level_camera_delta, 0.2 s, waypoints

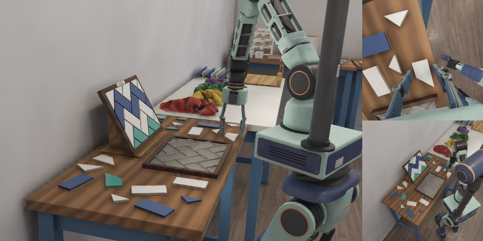R 231 525 1639, -1 100 0, 95 1 -30, 63. Base. Camera 554, 1 29 96, 100 -4 0

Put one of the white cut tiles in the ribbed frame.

R500502500500499500480 B500499500
